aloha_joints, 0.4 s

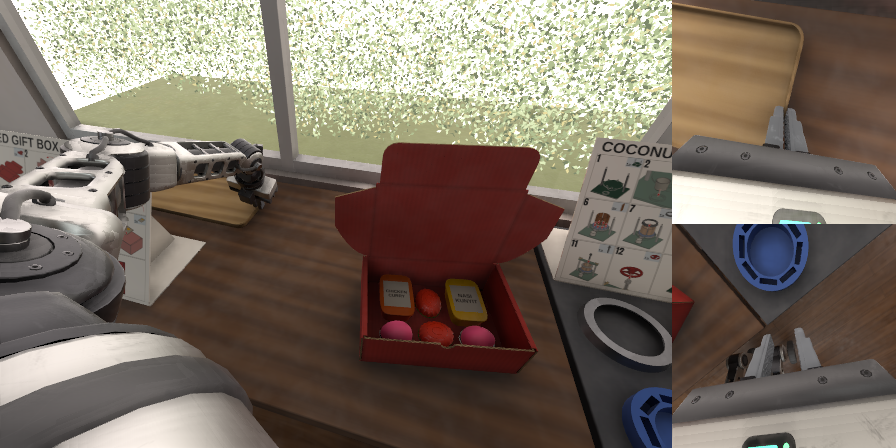R joints 103 64 -112 129 -102 74 -113, 372 -236 148, 18 0 -98, 0 -100 0, 31. L joints 56 68 -76 53 -108 49 -163, 461 660 22, 25 34 -90, 43 -88 -21, 5. Torso joints 373. Base. Head 42 40. Camera 103 56 515, 57 51 -65, 66 -75 0
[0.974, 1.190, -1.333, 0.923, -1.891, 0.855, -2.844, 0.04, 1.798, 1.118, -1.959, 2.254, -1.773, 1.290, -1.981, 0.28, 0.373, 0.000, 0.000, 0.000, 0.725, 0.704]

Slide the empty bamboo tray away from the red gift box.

[0.968, 1.183, -1.326, 0.864, -1.865, 0.846, -2.897, 0.00, 1.799, 1.117, -1.959, 2.253, -1.772, 1.290, -1.980, 0.28, 0.373, 0.000, 0.000, 0.000, 0.724, 0.705]
